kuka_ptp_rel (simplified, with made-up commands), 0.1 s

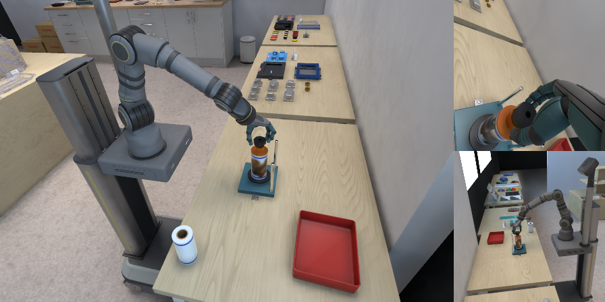R joints 35 12 25 108 33 39 -67, 502 -10 190, -1 0 -100, 84 54 -1, 46, tips 13 10 104, 17 68 105, 3 69 105. Torso joints 579. Base. Camera 590 -702 708, -22 75 -63, 97 23 -6

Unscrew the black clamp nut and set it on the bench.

PTP_REL {A1 -4.18, A2 -1.51, A3 -2.36, A4 1.65, A5 -8.96, A6 -3.67, A7 16.00}
GRIP(45.6)
